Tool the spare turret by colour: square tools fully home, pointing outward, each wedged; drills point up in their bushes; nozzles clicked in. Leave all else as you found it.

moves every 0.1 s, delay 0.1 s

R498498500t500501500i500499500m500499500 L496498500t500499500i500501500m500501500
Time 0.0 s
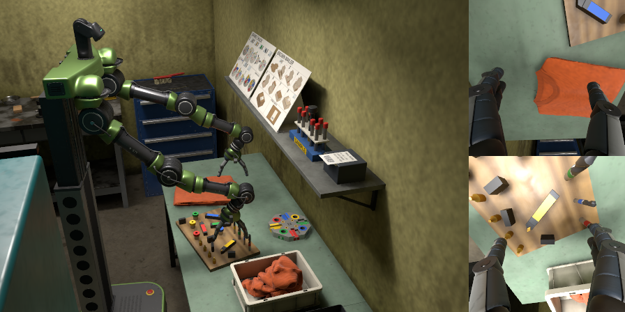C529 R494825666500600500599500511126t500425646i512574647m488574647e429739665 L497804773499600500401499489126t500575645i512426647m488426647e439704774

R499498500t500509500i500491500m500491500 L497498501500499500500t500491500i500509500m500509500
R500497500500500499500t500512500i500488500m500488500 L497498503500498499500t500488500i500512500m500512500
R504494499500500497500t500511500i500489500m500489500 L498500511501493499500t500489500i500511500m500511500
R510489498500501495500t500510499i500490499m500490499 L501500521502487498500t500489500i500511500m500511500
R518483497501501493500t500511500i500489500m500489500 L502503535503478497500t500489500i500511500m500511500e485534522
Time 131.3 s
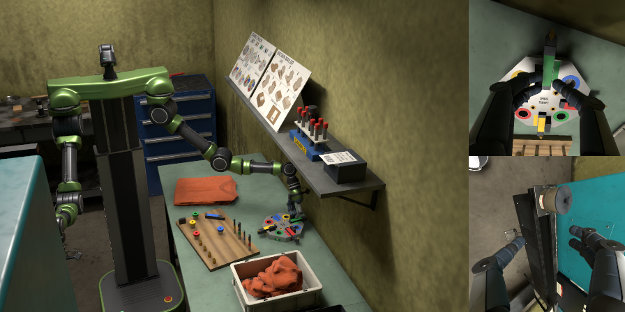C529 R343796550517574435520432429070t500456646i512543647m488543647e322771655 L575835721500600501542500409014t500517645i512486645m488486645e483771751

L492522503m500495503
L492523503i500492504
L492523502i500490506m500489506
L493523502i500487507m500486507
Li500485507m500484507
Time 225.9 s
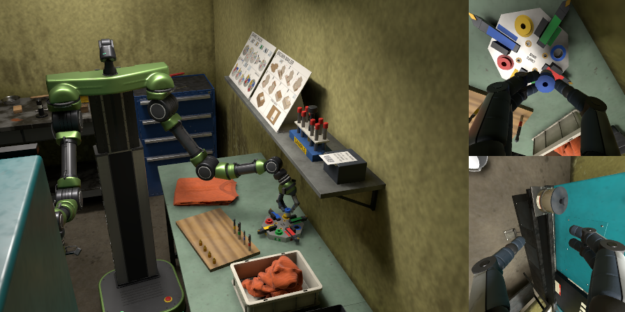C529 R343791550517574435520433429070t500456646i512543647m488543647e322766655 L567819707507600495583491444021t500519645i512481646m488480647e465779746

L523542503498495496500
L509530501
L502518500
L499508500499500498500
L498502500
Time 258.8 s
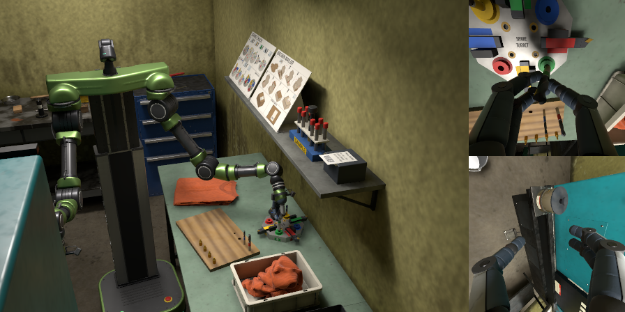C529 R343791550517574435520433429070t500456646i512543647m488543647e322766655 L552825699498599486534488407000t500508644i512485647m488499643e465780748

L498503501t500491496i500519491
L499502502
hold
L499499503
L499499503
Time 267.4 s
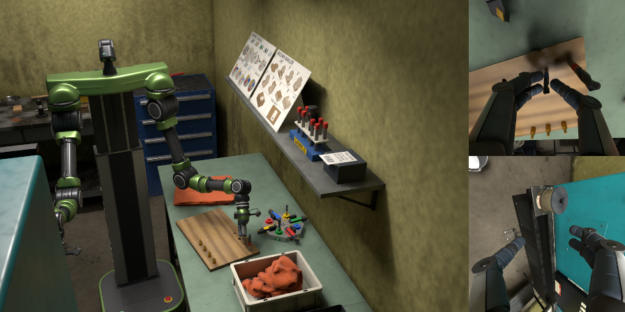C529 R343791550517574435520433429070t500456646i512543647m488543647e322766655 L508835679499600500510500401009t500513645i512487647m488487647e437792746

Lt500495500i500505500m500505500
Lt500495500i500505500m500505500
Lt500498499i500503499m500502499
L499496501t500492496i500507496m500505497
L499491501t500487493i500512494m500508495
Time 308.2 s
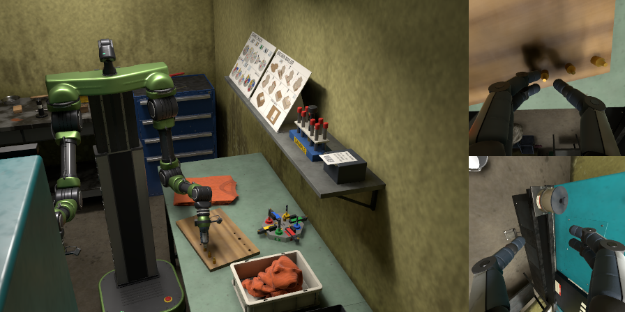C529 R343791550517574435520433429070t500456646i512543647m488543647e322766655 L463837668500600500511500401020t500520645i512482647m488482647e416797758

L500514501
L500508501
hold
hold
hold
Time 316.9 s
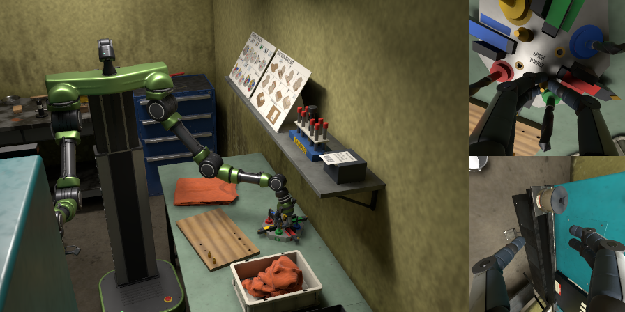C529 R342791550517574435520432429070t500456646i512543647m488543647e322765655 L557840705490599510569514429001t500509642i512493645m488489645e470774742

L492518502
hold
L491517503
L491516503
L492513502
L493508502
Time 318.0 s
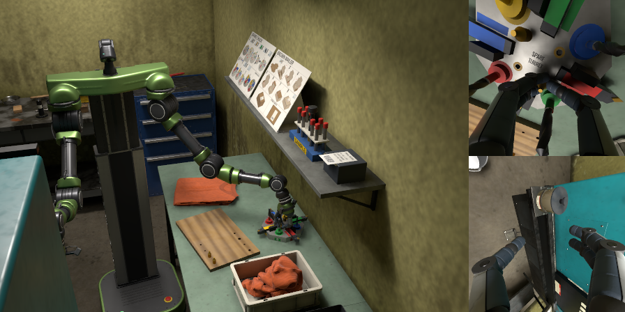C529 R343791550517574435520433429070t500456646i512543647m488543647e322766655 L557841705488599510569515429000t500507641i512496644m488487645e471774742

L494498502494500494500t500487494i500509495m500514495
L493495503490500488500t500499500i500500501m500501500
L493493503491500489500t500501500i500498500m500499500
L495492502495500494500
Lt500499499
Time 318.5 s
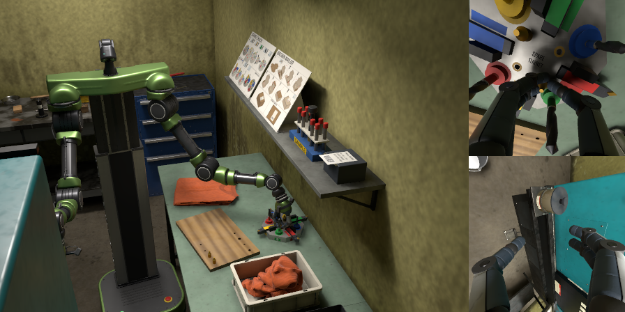C529 R343791550517574435520433429070t500456646i512543647m488543647e322766655 L557840705498600502570503428001t500510642i512496645m488486646e463781746

Lm500501499
hold
Lt500499499
Lt500499499i500498501
Lt500509506i500491501m500500501
Lt500514508i500485502
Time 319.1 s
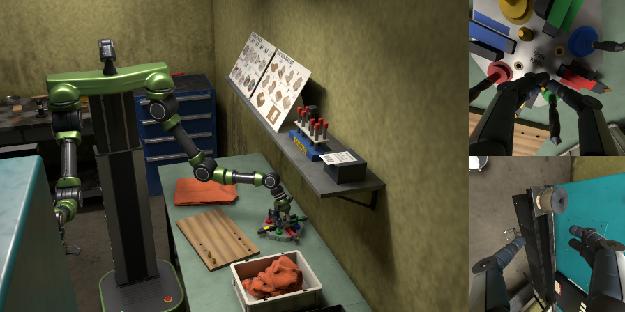C529 R343791550517574435520433429070t500456646i512543647m488543647e322766655 L556839705500600500570500428002t500509641i512495644m488485646e462781746

Lt500514507i500486501
Lt500503501i500487501
Lt500496498i500499501
Lt500494497i500503501
Li500506501
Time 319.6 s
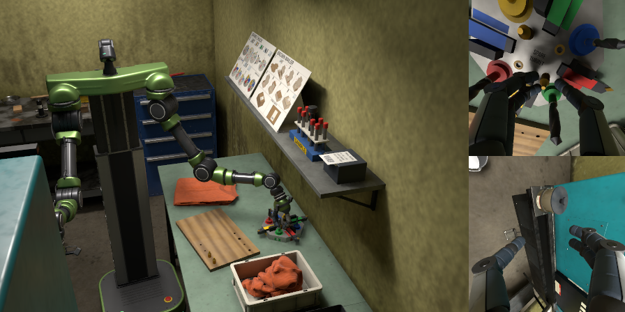C529 R343791550517574435520433429070t500456646i512543647m488543647e322766655 L556839705500600500570500428020t500520647i512479645m488485647e462781746

Lt500498499
hold
hold
L499496501
L499490501
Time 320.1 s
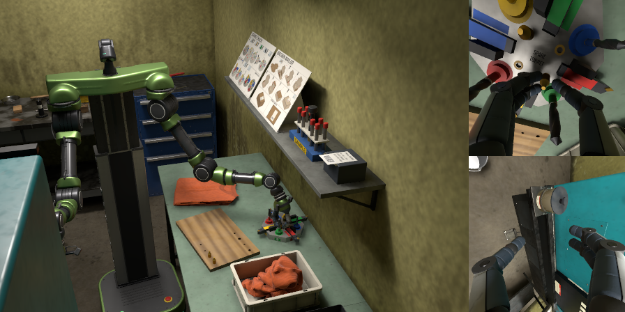C529 R343791550517574435520433429070t500456646i512543647m488543647e322766655 L556839705500600500570500428014t500516646i512485646m488485647e462781746

L499478501
L498466500
L498456500
L495452499500501500500
L487456494500504500500
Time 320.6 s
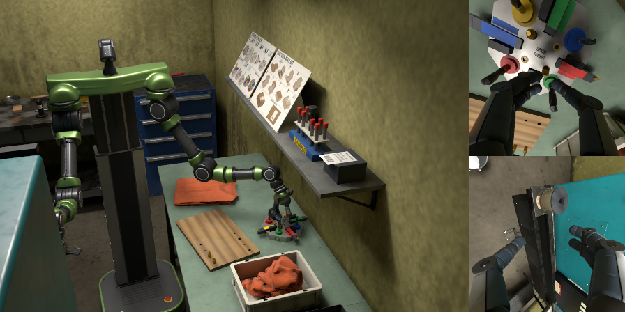C529 R343791550517574435520433429070t500456646i512543647m488543647e322766655 L556827705500600500570500428014t500516646i512485646m488485647e462781746

L476465488500507500500
L460479479500511500500
L447490472500514500500
L437496466500517500500
L432498464500518500500
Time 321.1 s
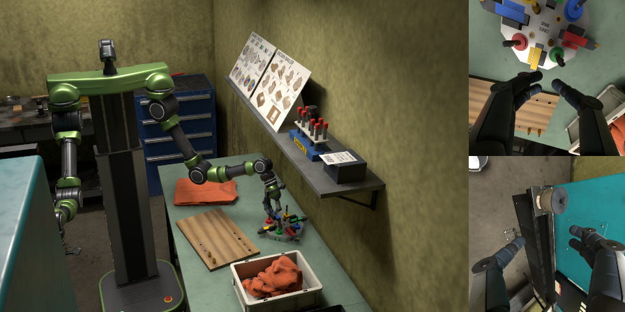C529 R343791550517574435520433429070t500456646i512543647m488543647e322766655 L544816698500600500561500420014t500516646i512485646m488485647e456784745

L430499463500519501500
L430500463500519501500
L431500463500519501500
L431500463499519501500
L431503463499519501500
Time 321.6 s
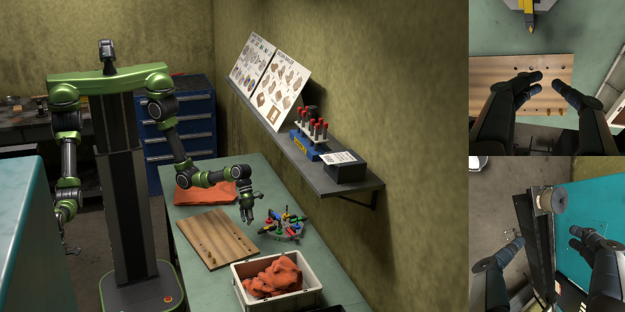C529 R343791550517574435520433429070t500456646i512543647m488543647e322766655 L513815682501600500535500406014t500516646i512485646m488485647e440791744

L431508463499519500500
L432520464500519500500
L434531465500518500500
L441540469500516501500
L451541474499513501500
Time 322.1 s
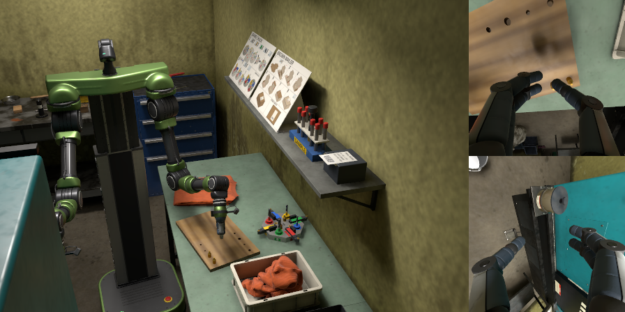C529 R343791550517574435520433429070t500456646i512543647m488543647e322766655 L483821665501600500507500400014t500516646i512485646m488485647e428794745

L468531483499509501500
L481519491
L492508497499502500500
hold
hold
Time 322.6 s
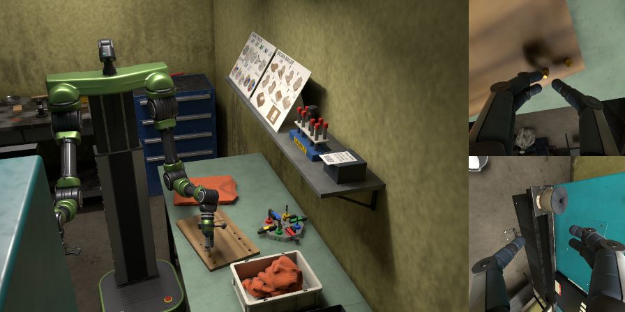C529 R343791550517574435520433429070t500456646i512543647m488543647e322766655 L468834657501600500494500400014t500516646i512485646m488485647e423795746

hold
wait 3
L501500501
hold
hold
hold
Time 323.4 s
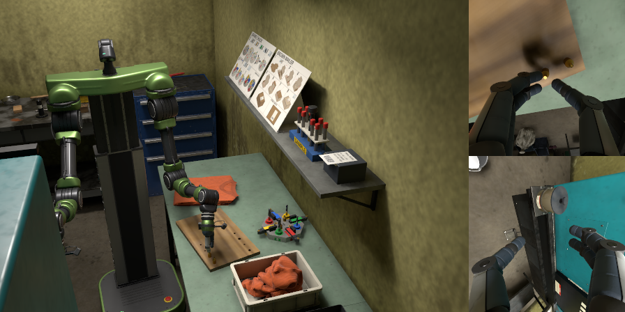C529 R343791550517574435520433429070t500456646i512543647m488543647e322766655 L469834657500600500494500400014t500516646i512485646m488485647e423795747

L501504500t500504500i500496500m500496500
L501509500501500501500
L501516500
L501519500
L500518501
L500514501
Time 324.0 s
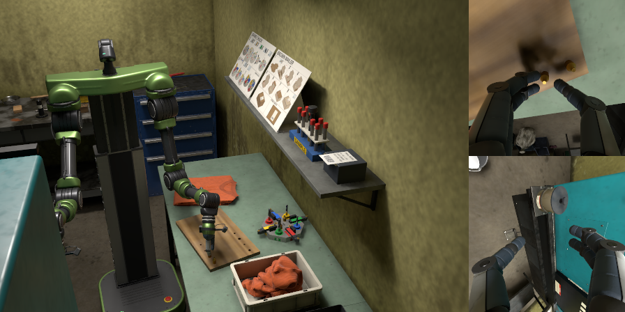C529 R343791550517574435520433429070t500456646i512543647m488543647e322766655 L469839657499600501494501400021t500520646i512481646m488481647e424795746

hold
L500503501
hold
hold
hold
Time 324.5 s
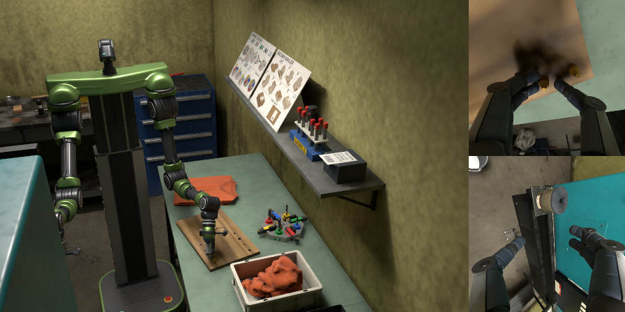C529 R343791550517574435520433429070t500456646i512543647m488543647e322766655 L469843657499600500494500400021t500520646i512481646m488481647e423795747

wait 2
L498499501t500495500i500504500m500505500
hold
L498499501t500495500i500504500m500505500
L499499502500501500500t500495500i500504500m500505500
Lt500495500i500504500m500505500
Li500504500
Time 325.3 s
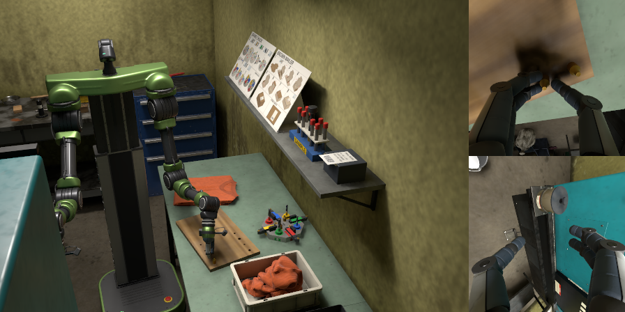C529 R343791550517574435520433429070t500456646i512543647m488543647e322766655 L469843657500600501493500400011t500514646i512485646m488486647e423795747

Lt500498499i500501500m500502499
Lt500495498i500502499m500504498
Lt500492496i500505498m500506497
Lt500490496i500507497m500508497
Lt500490496i500507497m500508497
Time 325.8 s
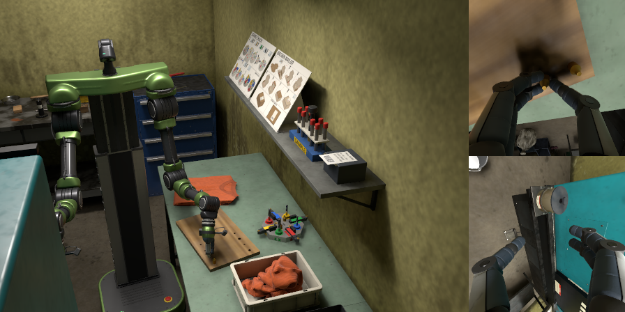C529 R343791550517574435520433429070t500456646i512543647m488543647e322766655 L469843657500600501493501400006t500512645i512487646m488489647e423795747

Lt500489495i500509497m500510496
L499496500t500483491i500513494m500515493
L500491501t500482491i500514494m500516493
L504479504t500488495i500510496m500512495
L510467509500502500500
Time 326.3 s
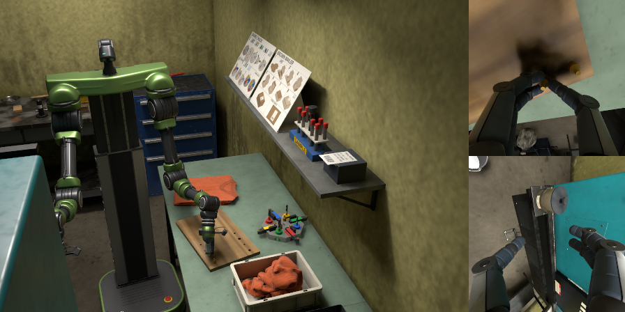C529 R343791550517574435520433429070t500456646i512543647m488543647e322766655 L469842657500600501493501400003t500509644i512488646m488489646e423795747

L523455518500506500500
L536449528500510500500
L549448537500513500500t500487494i500511496m500512495
L557451544500515500500t500485493i500513495m500514494
L561460547500516500500t500483492i500514494m500515494
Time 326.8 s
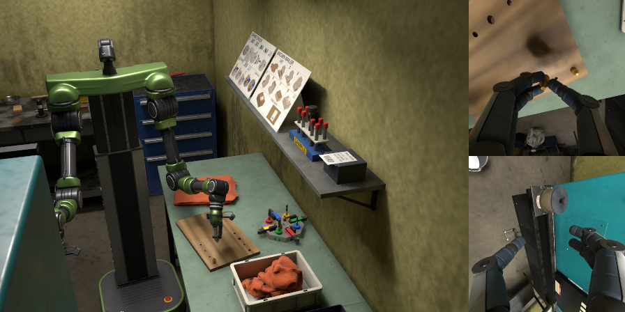C529 R343791550517574435520433429070t500456646i512543647m488543647e322766655 L480823666500600500483500402003t500510644i512488646m488490646e429794745

L563471549500517499500t500482491i500515493m500516493
L563483549499517497500
L562492549498516493500t500485493i500513495m500514494
L561497548498516489500t500488495i500510496m500511496
L560499548499516485500
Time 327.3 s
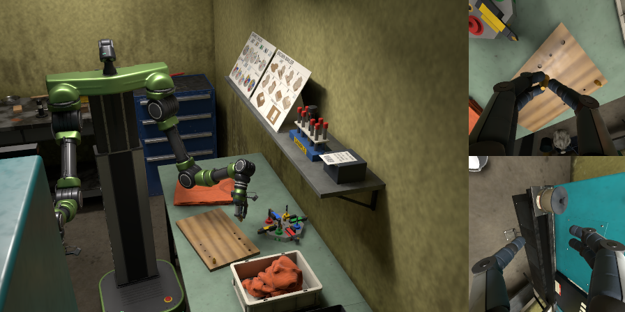C529 R343791550517574435520433429070t500456646i512543647m488543647e322766655 L508812686503600498458499409003t500510644i512489646m488490646e445789744

L560500548502515483500t500487494i500511495m500512495
L559503547504515482500t500485493i500513495m500514494
L556512544507514485500t500483492i500514494m500515493
L552523540509512489500t500482491i500515493m500516492
L540536531510509494500
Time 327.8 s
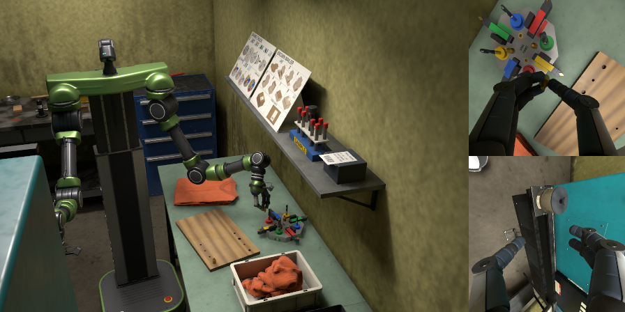C529 R343791550517574435520433429070t500456646i512543647m488543647e322766655 L536813707526597497440514421003t500510644i512489646m488490646e455786749

L528544521510506497500
L515546511509504501500
L506543504508502504500
L501530501506500504500
L498518500
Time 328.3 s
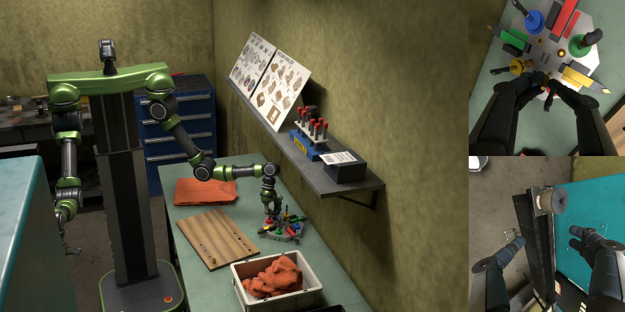C529 R343791550517574435520433429070t500456646i512543647m488543647e322766655 L549832716528596508433525431002t500510644i512489646m488490646e462782749

L498507500
L498502500500500499500t500488494i500511495m500511495
Lt500489495i500510496
hold
Lt500488495
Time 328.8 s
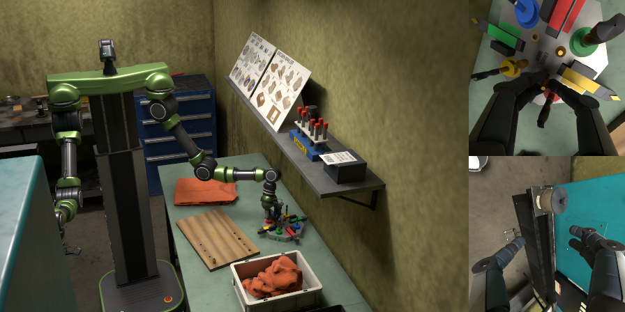C529 R343791550517574435520432429070t500456646i512543647m488543647e322766655 L548837716527596511433526431003t500510644i512489646m488490646e463781748

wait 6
L498498500
hold
hold
hold
hold
L499501501
L499503500501500500500
L499505500
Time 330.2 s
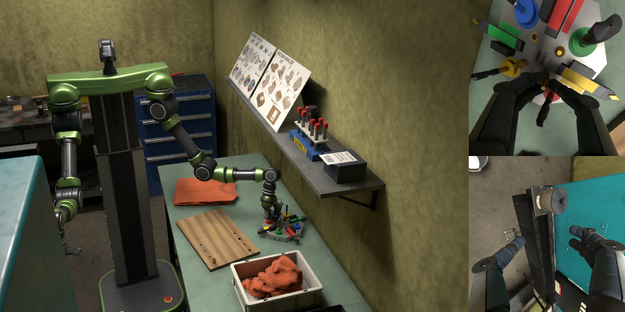C529 R343791550517574435520433429070t500456646i512543647m488543647e322766655 L548837716527596511433527431003t500510645i512489646m488490646e462781748

L499505500
L498504501
L497502501
L496501501
L496500500500500501500t500486494i500512495m500512495
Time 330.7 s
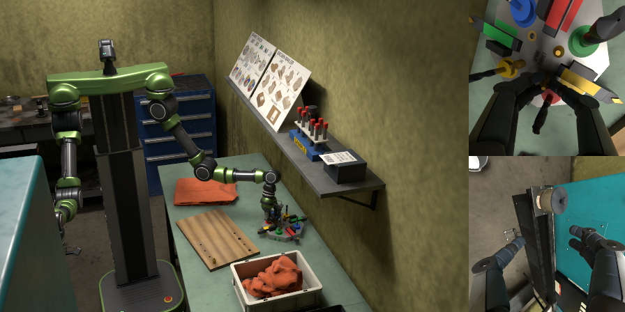C529 R343791550517574435520433429070t500456646i512543647m488543647e322766655 L548839716527596511433527431003t500510645i512489646m488490646e462781748

L498500500500500503500t500484493i500514494m500514494
L499500501499500506500t500482491i500515493m500515493
L501501502498500509500t500483491i500516493
L503501502496500512500
L504501502496500514500
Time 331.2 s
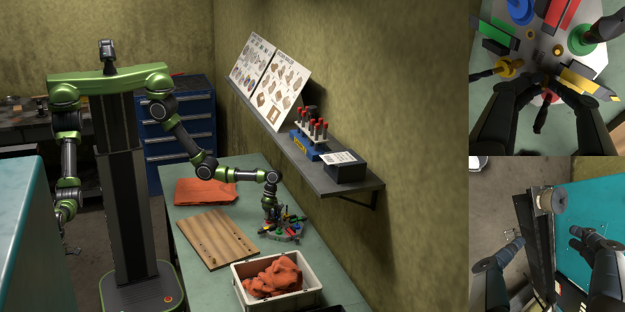C529 R343791550517574435520433429070t500456646i512543647m488543647e322766655 L548839716522597511431523431003t500509644i512488646m488490646e465780747

L504502502496500514500
L503503502497500510500
hold
hold
L499503501500500501500
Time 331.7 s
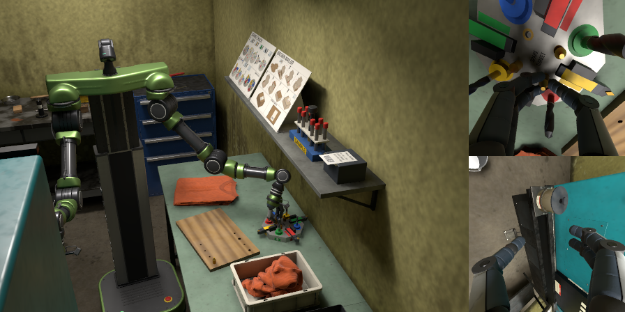C529 R343791550517574435520432429070t500456646i512543647m488543647e322766655 L550839716506600506429508430002t500509644i512489646m488491646e476771747

hold
hold
hold
L497502500503500497500t500479488i500520490m500519490
L496503500505500494500t500477488i500521490m500520490
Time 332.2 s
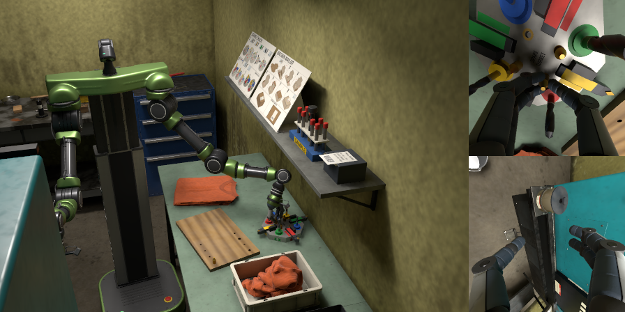C529 R343791550517574435520432429070t500456646i512543647m488543647e322766655 L550839716505600506429508430002t500509644i512489646m488491646e476770747

L496507500505500495500t500477487i500521489m500521489
L496511501t500476487i500522489m500522489
L496515502
L495517503t500475485i500523488
L495518504t500474484i500522490
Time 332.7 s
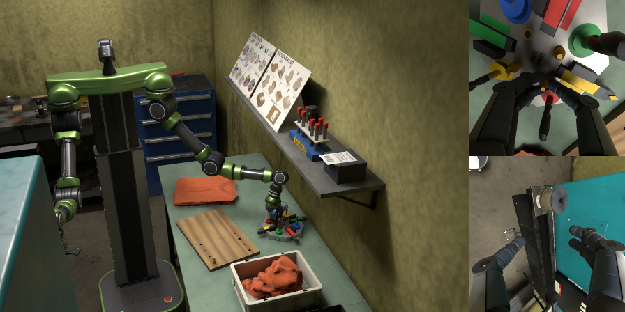C529 R342791550517574435520432429070t500456646i512543647m488543647e322765655 L549840716512599511429516431001t500509644i512489645m488491645e473773746

L495519504t500473483i500523489m500523488
Lt500473483i500524489
L495515503t500475484
Lt500477486i500527488
L495513504
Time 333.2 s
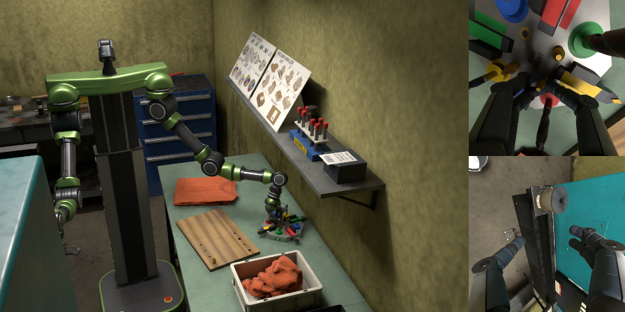C529 R342791550517574435520432429070t500456646i512543647m488543647e322765655 L549842716512599511429517431000t500504640i512485645m488493645e472774746

L496509504
L497505503
L498502503
L499499502
hold
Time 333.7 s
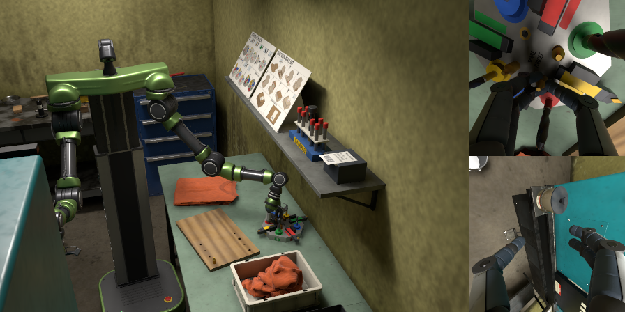C529 R343791550517574435520433429070t500456646i512543647m488543647e322766655 L549842716511599512429516431000t500504641i512485646m488493645e472774746

hold
hold
L501497504494500506500t500488494i500514495m500511495
L504494505488500511500t500500499i500501500m500501500
L504492505489500510500t500501500i500499500m500499500
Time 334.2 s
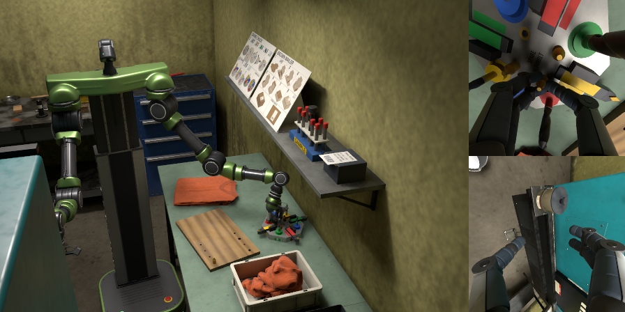C529 R343791550517574435520433429070t500456646i512543647m488543647e322766655 L549841716507599508429511431000t500506641i512485646m488494645e474773746

L503492504t500500499i500498500m500498500
L501492502t500499499
L501494501499500500500m500498500
Lt500497499m500498500
Lt500497498
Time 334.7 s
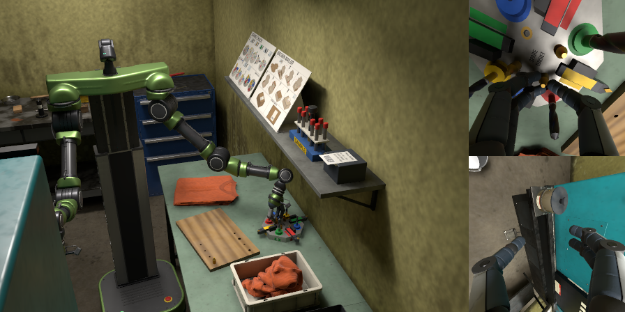C529 R343791550517574435520432429070t500456646i512543647m488543647e322766655 L550839717500600500428500430004t500509642i512483646m488492645e479768748

Lt500497499
Lt500502500i500503500m500492500
Lt500505501m500488499
Lt500506501m500489498
Lt500506501m500493499
Lt500501500m500500501
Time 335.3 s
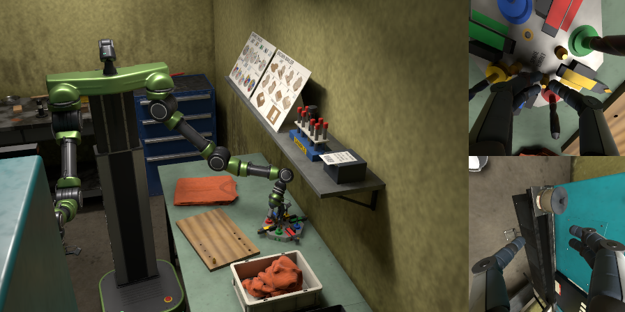C529 R343791550517574435520433429070t500456646i512543647m488543647e322766655 L550839717500600500428500430011t500512642i512485646m488482644e480767748

L498498501t500497500m500504502
hold
hold
Li500500501
hold
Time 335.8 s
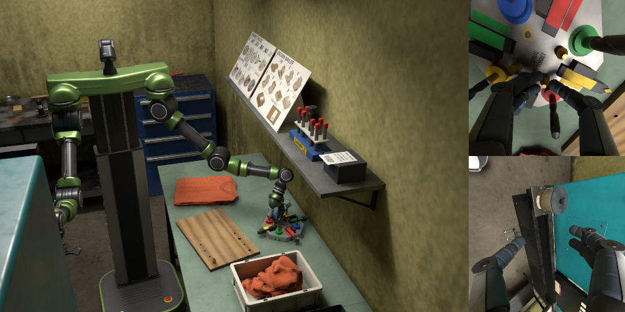C529 R343791550517574435520433429070t500456646i512543647m488543647e322766655 L550839717500600500428500430009t500511642i512485646m488484645e480768748

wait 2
L499495500
L499490500500500499500i500501499
L498479500497500492500
L496468500495501485500t500502501m500501500
L490461498493507477500t500503502m500501501
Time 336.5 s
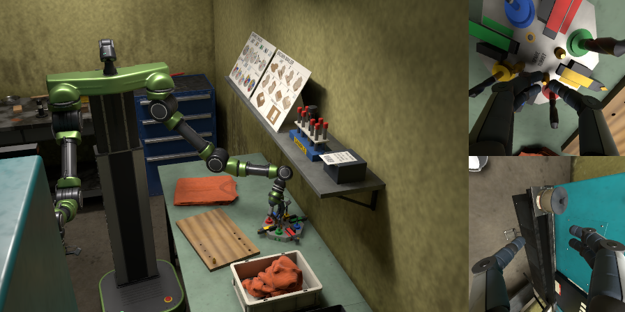C529 R343791550517574435520433429070t500456646i512543647m488543647e322766655 L550835716505600498428502430008t500511642i512486646m488484645e478770749

L483459493493514471500t500504502i500499500
L472468483495527467500t500503502
L464480473500539465500
L457491464506548466500
L453497460512552468500
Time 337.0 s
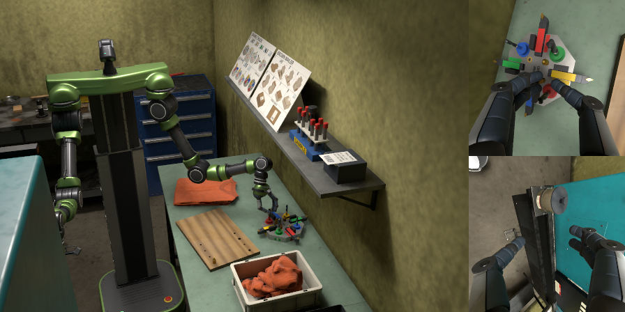C529 R343791550517574435520432429070t500456646i512543647m488543647e322766655 L542821709545587481416535459013t500515645i512485646m488485646e454787752

L452499459517552471500
L452500459521551475500
L453500459523550478500
L453499459525550480500
L454499458526550481500
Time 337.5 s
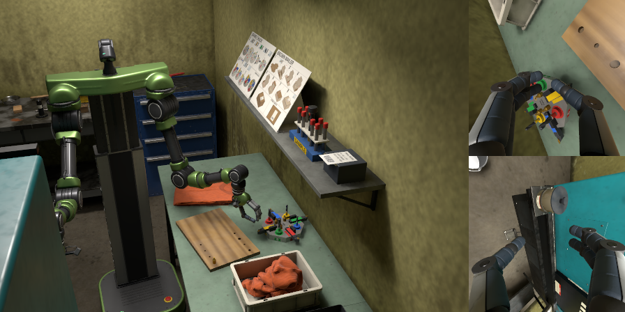C529 R343791550517574435520433429070t500456646i512543647m488543647e322766655 L523821692556574463432567530013t500515645i512485646m488485646e434794750

L454499458527550482500
L454499458528550484500
L454499458529551486500
L455499458530552489500
L456500458532554493500
